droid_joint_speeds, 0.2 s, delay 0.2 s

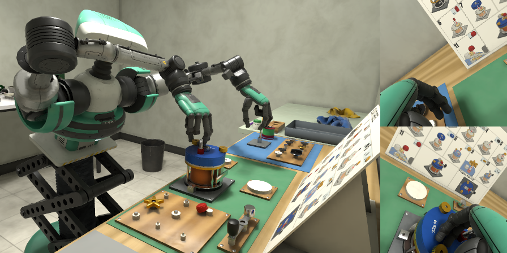R joints 149 24 -106 109 84 -83 97, 548 -9 119, 0 -1 -100, 97 -23 0, 25, tips 14 27 124, 24 67 125, 6 67 125, -10 40 65, -22 40 58. L joints 139 58 -101 103 77 -74 53, 637 235 132, 0 0 -100, -100 -9 0, 29, tips 15 -24 124, 24 -69 125, 6 -69 125, -10 -40 66, -22 -40 59. Torso joints 69. Base. Camera 923 -683 356, -49 83 -25, 85 52 5

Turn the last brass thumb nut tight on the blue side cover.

[-0.49, 0.51, 0.36, -0.11, 0.60, 0.75, -2.57, 0.74, 0.000, 0.000, 0.000, 0.000, 0.000, 0.000, 0.000, 0.000, 0.000, 0.000, 0.000, 0.000, 0.005, 0.000, 0.003, 0.00, 0.01, 0.00, 0.01, 0.00, 0.00, 0.00, 0.69, 0.000, 0.000, 0.000, 0.000, 0.000, 0.000, 0.000, 0.000, 0.000, 0.000, 0.000, 0.000, 0.000, 0.000, 0.000, 0.001, 0.000, 0.000, 0.00]
